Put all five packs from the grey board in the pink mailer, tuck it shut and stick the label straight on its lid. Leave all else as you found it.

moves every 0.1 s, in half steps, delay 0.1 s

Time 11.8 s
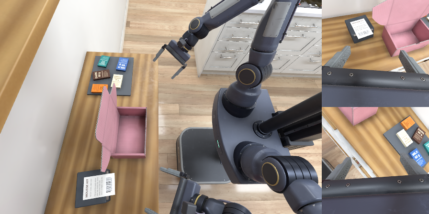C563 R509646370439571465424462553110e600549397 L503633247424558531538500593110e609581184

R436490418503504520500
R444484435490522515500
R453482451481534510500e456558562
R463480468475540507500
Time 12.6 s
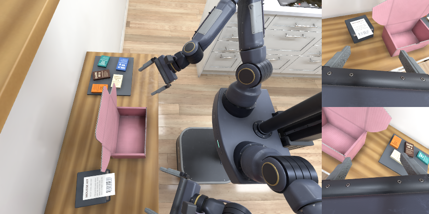C563 R492640352420557481458471586110e583571418 L503633247424558531538500593110e609581183

R501476503477536499500e472556532
R506480507477534499500e474554526
R507484509479530498500e478550522
R510484513482528497500e482544519
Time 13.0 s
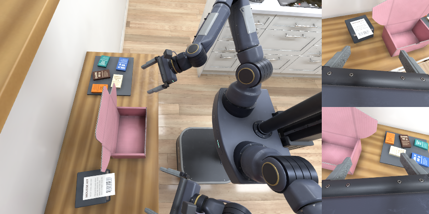C563 R493636353417556491481487597110e578582424 L503633247424558531538500593110e609581183

R510486513484524498500e485538516
R510488513486520499500e489532511
R509490510490516498500e490528509
R510492508493514497500e491522507
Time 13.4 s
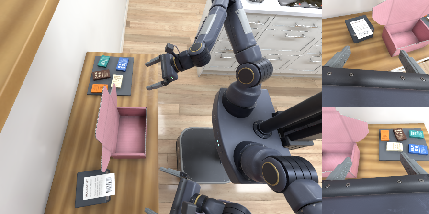C563 R495633355418557498496497600110e576589427 L503633247424558531538500593110e609581183

R506496507494510498500e492514503
R503498503
R502498501
hold
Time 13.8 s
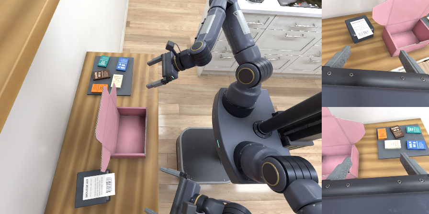C563 R495633356418558500500500600110e575591427 L503633247424558531538500593110e609581183

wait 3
R504498501
hold
R504498501
hold
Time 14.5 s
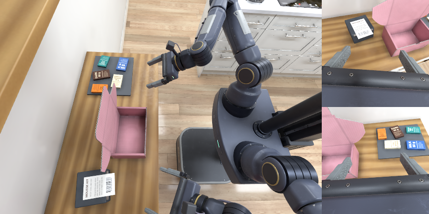C563 R496633356418558500500500600110e575591427 L503633247424558531538500593110e609581183

hold
R493508519500502500500
R483520538499504497500
R469532561499504493500
R461538575499504493500e523534522
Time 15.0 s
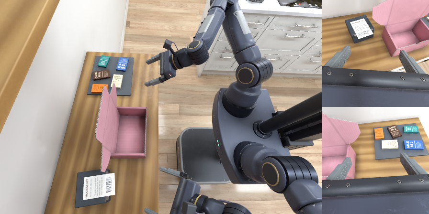C563 R492637363420560502502500600110e578593430 L503633247424558531538500593110e609581183

R459540581500506494500e523536524
R458542582500506494500e517532517
R460542579499506491500e512526513
R460542579499506491500e505524509
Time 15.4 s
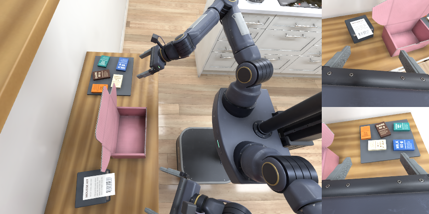C563 R482646380423564505506500600110e581600434 L503633247424558531538500593110e609581183

R459542581499506493500e503526508
R458542582499506493500e498528506
R460540579500506494500e492526503
R461540577501506492500e488526502
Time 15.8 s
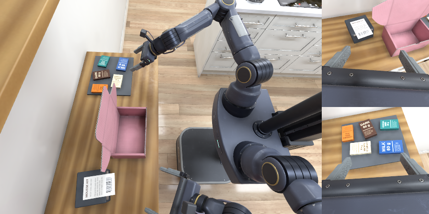C563 R473655397427568507510500599110e581606435 L503633247424558531538500593110e609581184

R467534567500506494500
R476524551500504496500
R489512528
hold
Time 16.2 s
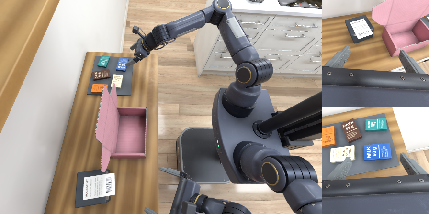C563 R468661408430571509513500599110e579609435 L503633247424558531538500593110e609581184

R502498501
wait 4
R501498498
hold
hold
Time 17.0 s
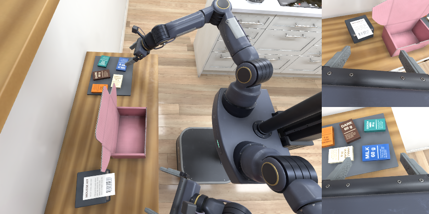C563 R467660408430571509513500599110e579609435 L503633247424558531538500593110e609581184

R503498499
hold
R496504500
R481518503
R466536504
R455550506
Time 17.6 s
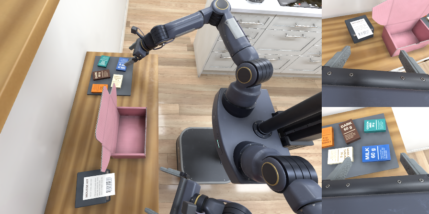C563 R465663408430571509513500599110e576612434 L503633247424558531538500593110e609581184

R455552506
R462546504500502500500
R473540504e472540489
R483534504e484534491
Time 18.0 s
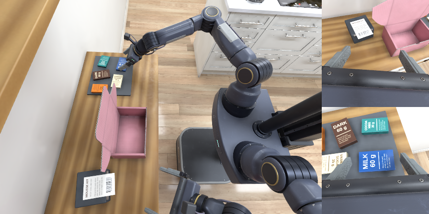C563 R455674409431571510514500599110e568620431 L503633247424558531538500593110e609580183

R492526503
hold
R501498498
hold
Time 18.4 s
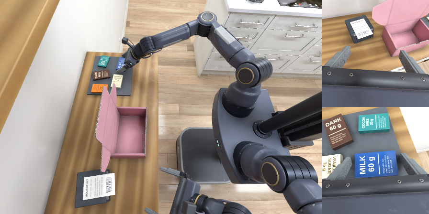C563 R454678410431571510514500599110e567623430 L503633247424558531538500593110e609581184

R503498499500500500473
hold
hold
hold
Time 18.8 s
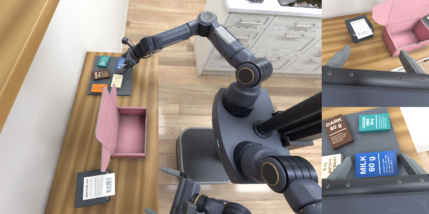C563 R454678409431571510514500599099e567623430 L503633247424558531538500593110e609581184

R500498500
hold
hold
R503498499
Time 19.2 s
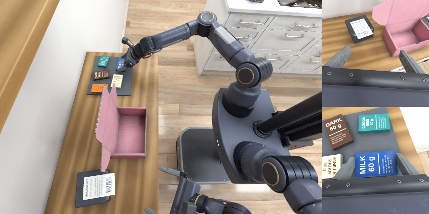C563 R453678409431571510514500599091e567623430 L503633247424558531538500593110e609581184

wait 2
R508470497
R513444488
R524438462500498500500
R531450433500496500500
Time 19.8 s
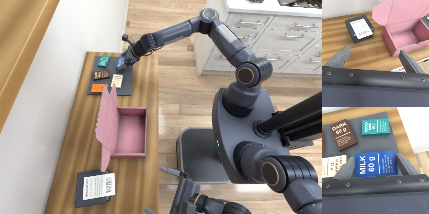C563 R456670406431571509514500599091e568617431 L503633247424558531538500593110e609581184

R536460411500494500500e497478497
R536466398500494500500
R538470394500496500500
R536470398500496500500
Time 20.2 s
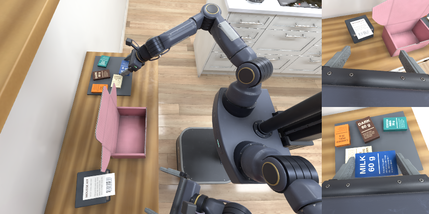C563 R463663386430571507510500599091e566612429 L503633247424558531538500593110e608580183

R537470396500494500500e470484477
R536470398500494500500e465486473
R531474394499494497500e456486465
R523478395e445488454
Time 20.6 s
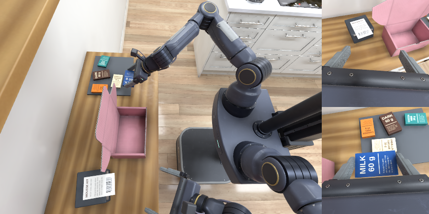C563 R470657365430571504506500600091e559608424 L503633247424558531538500593110e609580184

R513484391500496496500e438490445
R507488391500496494500e433492435
R501492389500496494500e431498425
R496496391499496493500e433504419
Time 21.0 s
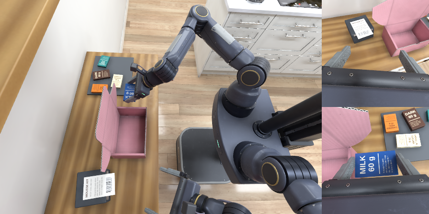C563 R472655342433574503504500600091e546606410 L503633247424558531538500593110e609581184

R493498387499496491500e436504412
R493496387499498491500e441502405
R491496387499498491500e447504401
R493496394499496493500e458504406
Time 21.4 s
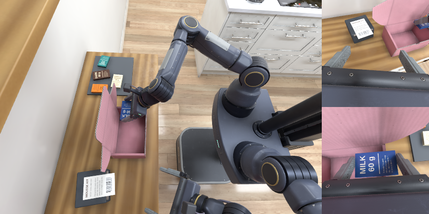C563 R470655318438578501502500600091e534607391 L503633247424558531538500593110e609580184

R495498410500496494500e468506418
R497498432500498496500
R499496465
R502498490
